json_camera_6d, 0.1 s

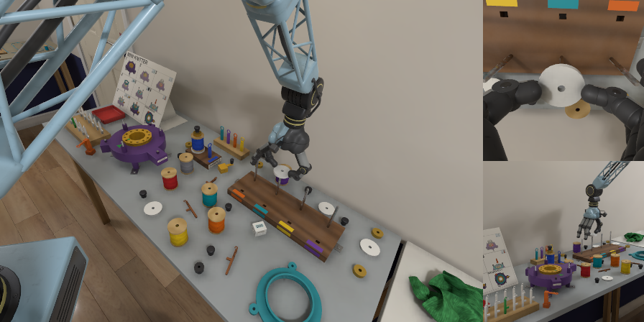R 133 30 781, -8 77 64, -74 -47 47, 44, tips 0 -37 159, 30 95 176, 0 30 160, -30 95 176. Base. Camera 645, 8 -77 -63
{"arm": {"position": [0.133, 0.030, 0.781], "rotation": [-0.664, 0.434, -0.608, -0.743, -0.471, 0.475], "gripper": 0.044, "thumb": [0.000, -0.037, 0.159], "index": [0.030, 0.095, 0.176], "middle": [0.000, 0.030, 0.160], "ring": [-0.030, 0.095, 0.176]}, "base": [0.000, 0.000, 0.000]}

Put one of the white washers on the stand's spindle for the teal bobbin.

{"arm": {"position": [0.132, 0.033, 0.783], "rotation": [-0.664, 0.434, -0.608, -0.743, -0.472, 0.475], "gripper": 0.029, "thumb": [0.000, -0.029, 0.156], "index": [0.030, 0.095, 0.176], "middle": [0.000, 0.018, 0.156], "ring": [-0.030, 0.095, 0.176]}, "base": [0.000, 0.000, 0.000]}
